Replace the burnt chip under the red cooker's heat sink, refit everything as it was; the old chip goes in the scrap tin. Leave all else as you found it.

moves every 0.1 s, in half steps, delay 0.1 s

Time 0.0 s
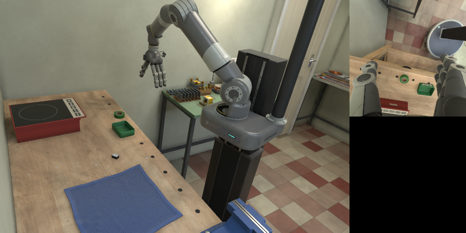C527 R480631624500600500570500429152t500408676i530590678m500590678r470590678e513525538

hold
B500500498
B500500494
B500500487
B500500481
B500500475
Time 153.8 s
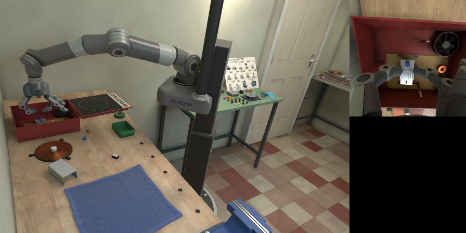C527 R348666543494599510583500556024t500475658i530625657m500523660r470622659e446565539

R499530502
R499514502
hold
hold
hold
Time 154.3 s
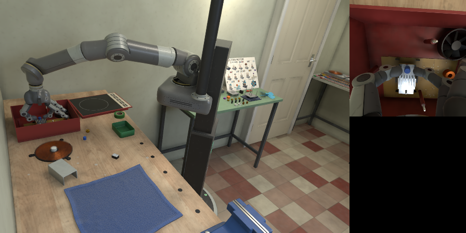C527 R348674543494599510583500556024t500475658i530625657m500523660r470622659e445570539

Rt500506500m500495500r500503498
hold
Rm500495500
Rt500504500m500495500
Rt500498500m500495500
Rm500495500
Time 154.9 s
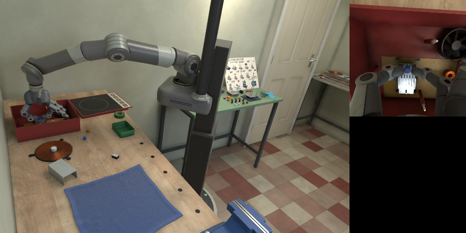C527 R348673543493599510583500556014t500480658i530625657m500517660r470624657e445570539

Rt500502498i500499501m500494497r500499501
Rt500512493i500496504m500483489r500494505
Rt500519489i500493506m500473480r500493506
Rt500519488i500491507m500471478r500492506
Rt500519489i500490508m500469478r500492506
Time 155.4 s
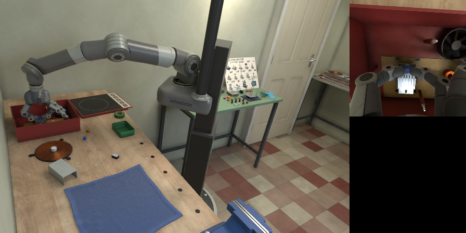C527 R348674543494599510583500556008t500482656i530621660m500514659r470620661e445570539

Ri500493505r500492506
Ri500497502r500492505
Ri500498501r500492505
Ri500497502r500492505
Ri500512490r500487507
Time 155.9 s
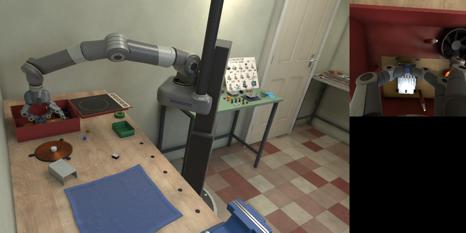C527 R348673543494599510583500556008t500483657i530609669m500514660r470610668e445570539

Ri500514489r500483509
Ri500514489r500480510
Ri500510492r500480509
Rr500480508
Rr500483507
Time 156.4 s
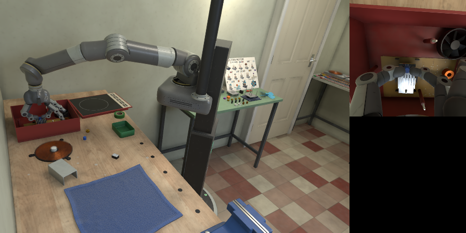C527 R348673543495599511583498556008t500482657i530624658m500513660r470601674e445571539

Rr500485506
hold
hold
hold
R500502500500500506500
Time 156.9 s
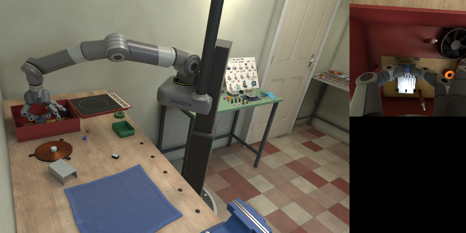C527 R348673543494599510583499556008t500482657i530625656m500513660r470583681e445570539

R500502500500500511500
R500502500500500511500
R502504501502500511500
R502504501502500513500r500498501
R501506503501500515500
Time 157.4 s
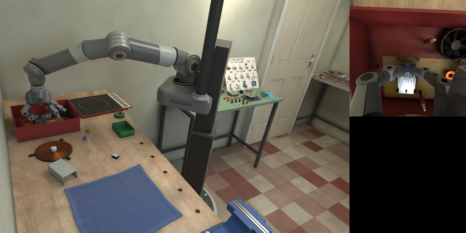C527 R348673543488599512583503556007t500483657i530625656m500513661r470584680e448567535

R501510503501500515500r500495502
R501512503502500513500m500469476r500494502
Rr500493502
R499516502499498508500
hold
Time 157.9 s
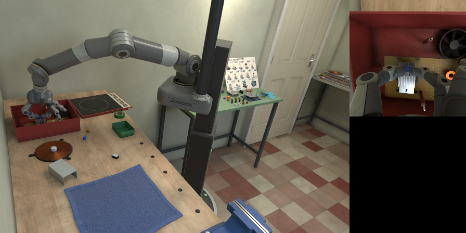C527 R349671542482597514583508555007t500483657i530625656m500513661r470585680e451564532

hold
R500504500499500504500t500502500i500499501m500496498r500539478
R500490500500500500500t500504499i500496504m500493497r500534482
R500474500t500506498i500491507m500491495r500521489
R503460503i500491508r500503498
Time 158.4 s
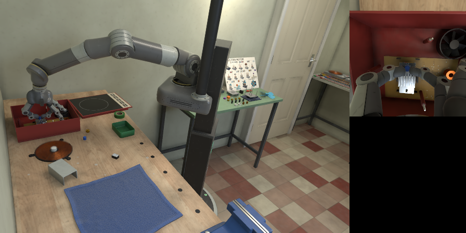C527 R348671542483598514584506555008t500483658i530624657m500514661r470602673e451564532

R502442501i500492506
R502430505500500500500i500492506r500492505
R514432533499506497500i500492506r500493504
R527446565499510496500i500492505r500494503
R536470588500514494500i500493505r500495503
